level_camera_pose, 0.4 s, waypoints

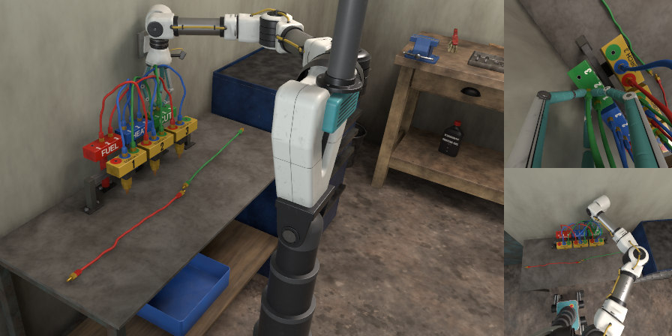R -263 734 1547, -4 100 2, -7 1 -100, 7, tips 0 -9 198, 9 7 198, -9 5 198. Base. Camera 929, 4 53 85, 100 -8 0
R434684637496600502493501400007t500500500i500500500m500500500 B500500500

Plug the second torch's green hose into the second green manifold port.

R434689637497600502492502400050t500532485i461475477m540477476
